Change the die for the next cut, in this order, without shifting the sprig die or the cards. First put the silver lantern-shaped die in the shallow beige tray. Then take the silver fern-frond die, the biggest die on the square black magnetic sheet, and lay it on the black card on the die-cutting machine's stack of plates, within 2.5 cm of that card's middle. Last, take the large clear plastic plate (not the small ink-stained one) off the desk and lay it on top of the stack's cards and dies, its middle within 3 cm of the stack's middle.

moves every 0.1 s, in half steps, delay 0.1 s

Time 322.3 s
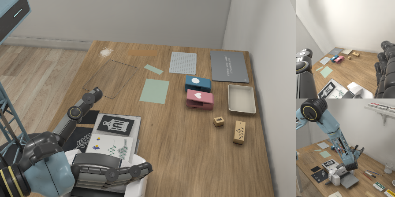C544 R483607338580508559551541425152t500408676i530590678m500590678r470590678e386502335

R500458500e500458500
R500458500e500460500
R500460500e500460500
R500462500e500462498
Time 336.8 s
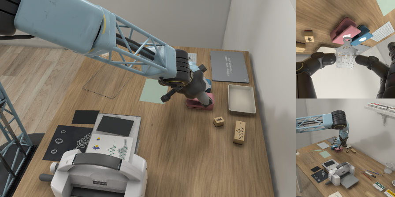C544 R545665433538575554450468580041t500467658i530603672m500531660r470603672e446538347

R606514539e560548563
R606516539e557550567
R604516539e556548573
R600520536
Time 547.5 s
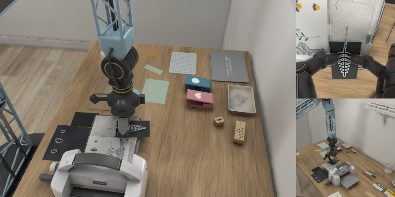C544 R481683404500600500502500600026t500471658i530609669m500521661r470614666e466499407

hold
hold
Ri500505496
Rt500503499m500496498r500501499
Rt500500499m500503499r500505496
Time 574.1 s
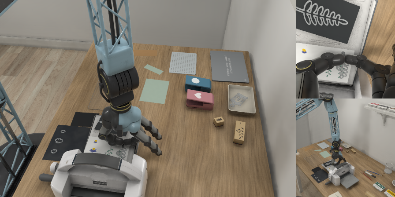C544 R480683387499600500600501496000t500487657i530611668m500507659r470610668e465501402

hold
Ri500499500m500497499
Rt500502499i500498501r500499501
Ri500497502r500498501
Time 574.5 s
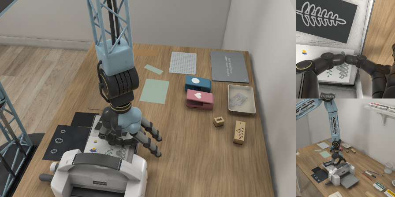C544 R480683387499600500600501493000t500487657i530609668m500507660r470610668e465501402

hold
R498500500500504500500i500499501m500498499r500500499
R498500500500508500500i500501499r500501499
R498500500500512500500i500502499r500502499
R500500500500512500500
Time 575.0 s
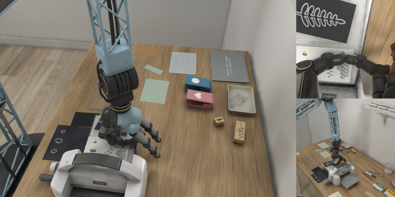C544 R480683387499600500599501489000t500487657i530608669m500507660r470609669e465501402

R500500500500508500500i500502499
R500500500500504500500
hold
hold
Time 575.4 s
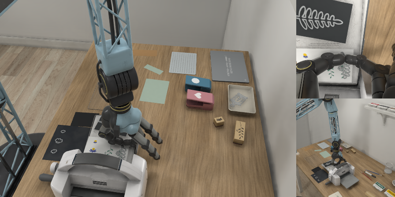C544 R480683387499600500599501484000t500487657i530610668m500507660r470610668e465501402

Rm500497498r500501499
R500498500t500504498i500498501m500493496r500498501
R500494500t500506497i500495503m500490494r500495503
R498490500i500493504r500492505
R498488502t500508496i500492504m500488493r500492505
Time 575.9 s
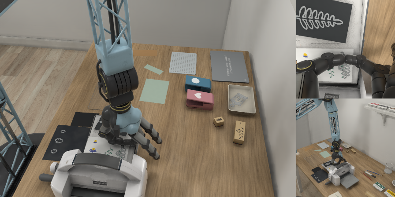C544 R480683387499600500599501484000t500487657i530608669m500506659r470608669e465500402

R495486503i500494503r500493503
R495486505t500504497i500503498m500494495r500503498
R493488505t500495500i500516490m500506499r500516490
R495494503t500490501i500519487m500514501r500516490
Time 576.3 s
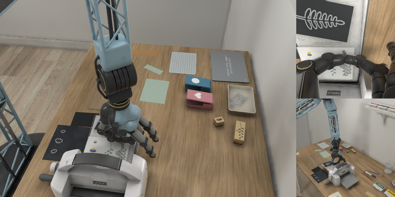C544 R479680387499600500599501484000t500488657i530602673m500506659r470601673e464498403

R498498502t500490501i500518487m500514501r500516489
Ri500510492r500511491
Ri500505496m500504501
hold
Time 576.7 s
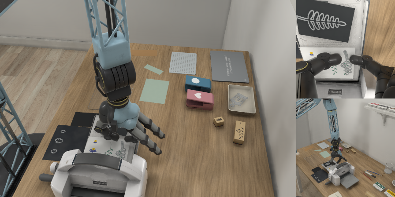C544 R479679388499600500599501484018t500479658i530623658m500519660r470621660e463497403

hold
R489500507r500501499
R476500515
R460500523
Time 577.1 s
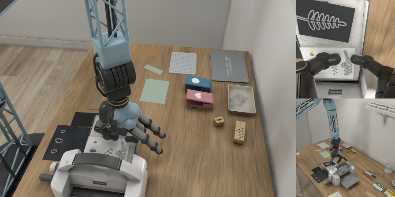C544 R478679388499600500599501484020t500477657i530625657m500521660r470624657e463497403

R452500527
R445500529500500498500
R447500529
R457504520
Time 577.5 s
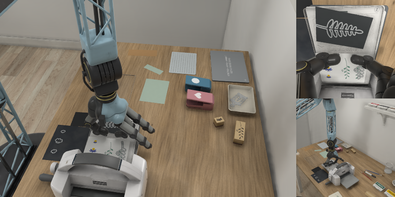C544 R468679394499600500599501484021t500477658i530625657m500521660r470625657e460495396

R470510514
R479516509
R483516506
R490510501
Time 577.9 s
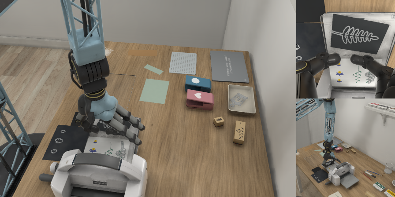C544 R461681397500600500599500484021t500477658i530625657m500521660r470625657e458497388

hold
hold
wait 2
R500502500
hold
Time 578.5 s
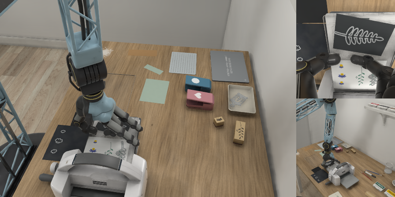C544 R460683397500600500599500484021t500477658i530625657m500521660r470625657e458499386

R500504500
hold
hold
R500502500
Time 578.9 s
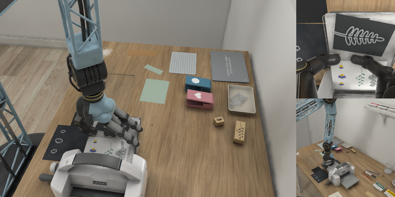C544 R460683397500600500599500484021t500477658i530625657m500521660r470625657e458499386

hold
hold
hold
R500502500
hold
R500500500
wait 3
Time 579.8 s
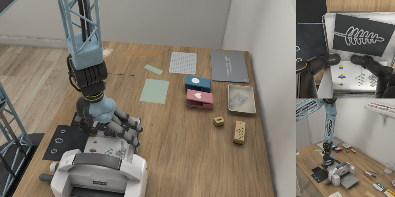C544 R460683397500600500599500484020t500477658i530625657m500520660r470625657e458499385

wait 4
R500502500
R500504500
hold
hold
R502502502m500501501
R504504503
R506504503500502500500
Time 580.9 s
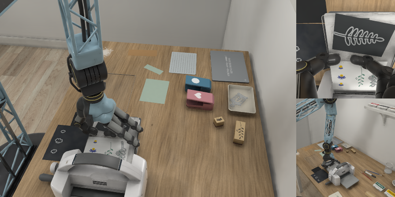C544 R460684397500600500599500484020t500477657i530625657m500520659r470625657e458500385

hold
R506504503t500500501m500502502
R506504503
R506504503m500503502
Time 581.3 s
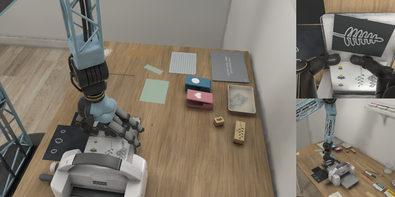C544 R461684397500600500599500483019t500477657i530625657m500519659r470625657e459500386

R504504503t500500501
hold
Rm500504503
hold
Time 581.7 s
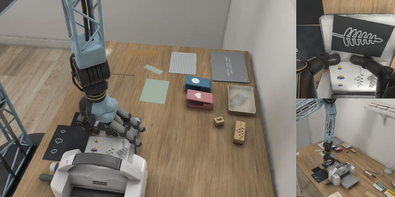C544 R462684398500600500599500483019t500477657i530625657m500519659r470625657e459500387

R500500500
R504496499t500500501m500504503
R511488495
R526486488499500496500
R544490476497498493500m500499499
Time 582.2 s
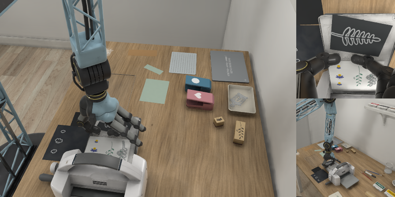C544 R463682397500600500599500483022t500477658i530625657m500522662r470625657e459498389

R555496465497498492500t500500499m500498498
R561500466499498490500
R548504473499498492500
R531508482499498494500
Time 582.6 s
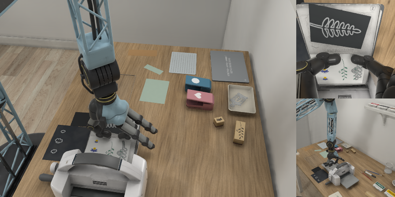C544 R474681391506600499599494484021t500477658i530625657m500521660r470625657e458497388

R515508492m500499500
R505504497
hold
hold
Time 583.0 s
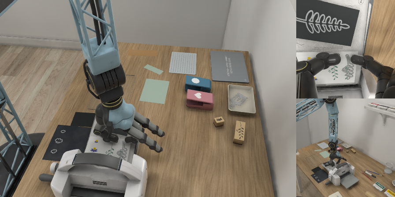C544 R478682389508600499599492485020t500477657i530625657m500521660r470625657e458499386

hold
hold
R500502500
hold
hold
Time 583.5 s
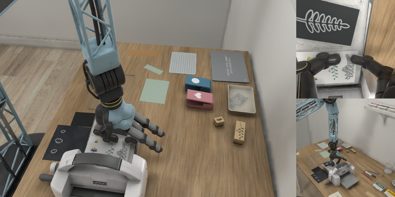C544 R478683389508600498599492485020t500477657i530625657m500520660r470625657e458499385

hold
hold
R500502502
hold
R500502500
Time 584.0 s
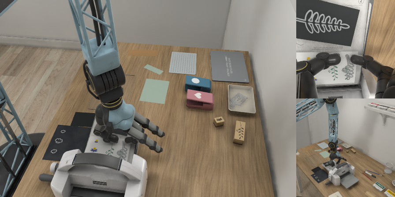C544 R478683389508600499599492485020t500478657i530625657m500520660r470625657e458500385

R500500500
Rt500499501
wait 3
Rt500499501
hold
R502500502
R501500504
R503500507
R503500507
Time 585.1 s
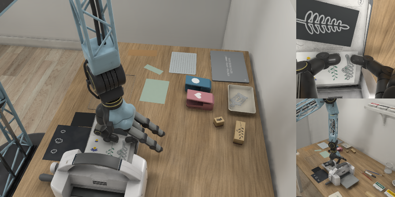C544 R478683389508600499599492485020t500477658i530625657m500520660r470625657e458500386

hold
R501502504
R501502506
R503500507
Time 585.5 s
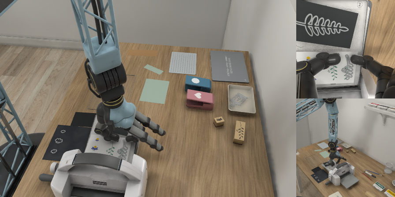C544 R479683390508600499599492485020t500477658i530625657m500520660r470625657e459500387

hold
hold
hold
R497486504t500497501m500502500
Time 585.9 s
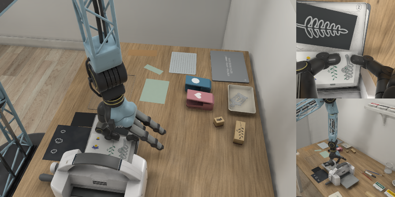C544 R479683391508600499599492485020t500477658i530625657m500520660r470625657e459499388

R497468510
R494444527500500498500t500495500m500505500
R489432549499500494500t500499500m500501500
R483442576500500488500t500497499m500503500
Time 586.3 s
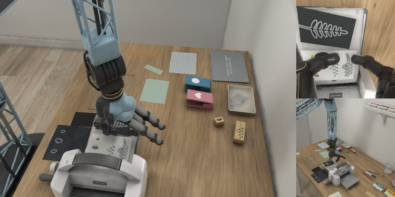C544 R479676394509600499598491485025t500474659i530625657m500523660r470625657e457493391

R476462598500500484500t500500499m500501500
R475476606501498482500t500496500m500504500
R476484610500498484500t500499500m500501500e500520472
R476496612t500496500m500504500e521528505
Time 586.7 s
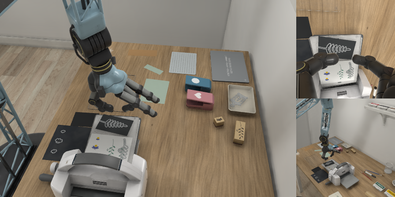C544 R474667412519598498597480485030t500473658i530625657m500525660r470625657e451487388

R476508610t500499500m500501500e540528544
R479522606503500508500t500496500m500504500e550526576
R480530600502500516500t500499500m500500499e550528586
R483536591501500522500t500496500m500503499e544534575
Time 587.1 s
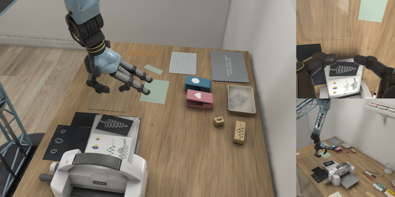C544 R469668435521598499597479485035t500470658i530625657m500528660r470625657e458493395

R484538585503500523500t500494501m500506501e539538566
R485544579503500523500t500498500m500502500e538540574
R485554577501498518500t500496501m500504501
R488558567500498512500t500499500m500501500
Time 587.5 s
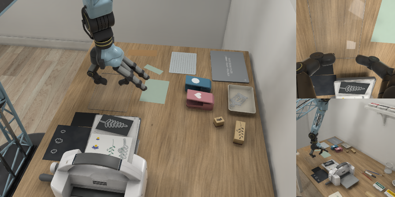C544 R465677454506600500599494485044t500466658i530625657m500533660r470625657e467501411

R492548545t500495504m500504504
R495532523t500493509m500507509
Rt500491512m500508512
Rt500489514m500506511
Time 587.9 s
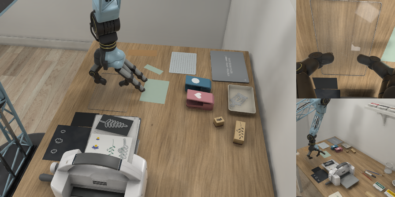C544 R463687464500600499599500486053t500461662i530625657m500537665r470625657e474511422

Rt500489510m500510509
Rt500489505m500511505
Rt500490501m500512502
R500500500t500491499m500510500
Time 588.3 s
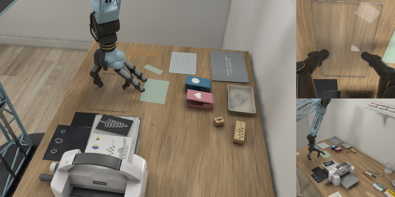C544 R463687464500600500599500486080t500447676i530625657m500550678r470625657e474512421

Rt500490501i500496504m500511501r500496504
Rt500484502i500486511m500517502r500486511
Rt500476501i500475517m500519501r500474517
Rt500475499i500477515m500524499r500471517
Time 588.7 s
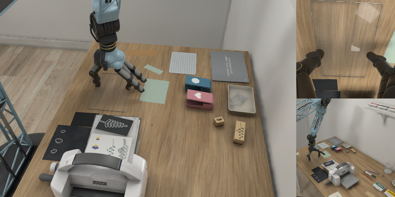C544 R463687464500600500599500486109t500433677i530620661m500566679r470620661e474512421

Ri500479510
Rm500510498
Rt500496499r500496502
Ri500499501
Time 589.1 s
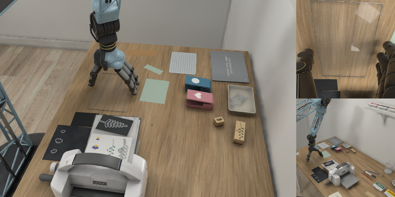C544 R463687464500600500599500486152t500409677i530592677m500589678r470592677e474512421

Rt500500499i500498500m500499500r500498500
R500504500t500504499i500494500m500495500r500495500
R500506500t500508500i500491500m500492500r500492500
R500508500t500509500i500490500m500490500r500490500
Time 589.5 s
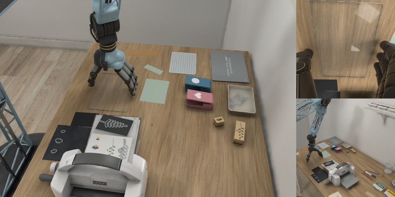C544 R463688464500600500599500486152t500411676i530586678m500586678r470587678e474512421

R500508500t500504500i500495500m500495500r500496500
R500510500t500502500i500496500m500496500r500496500
R500510498500500498500t500501500r500497500
R500508498t500503500
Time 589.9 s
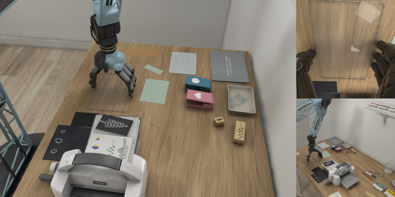C544 R463690464500600500599500486138t500417676i530578678m500578678r470579678e475514421

R500508500m500501500r500501500
R500506500t500503500i500498500m500498500r500499500
R500506500t500500499i500501500m500500499r500500499
R500504500t500501500i500499500m500499500r500500499
